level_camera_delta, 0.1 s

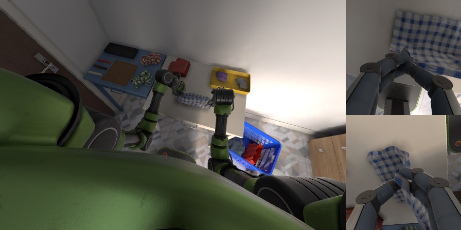R 256 677 382, -8 99 15, -51 9 -85, 0, tips 0 -2 144, 12 2 146, -12 3 147. L 42 678 450, 8 97 24, 98 -4 -17, 0, tips 0 4 144, 12 0 146, -12 -3 146. Base. Camera 1610, 0 92 39, 100 0 0

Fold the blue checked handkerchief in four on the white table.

R498512493498500500501t500529480i500476485m500475485 L498512493498500501501t500472481i500524485m500523486
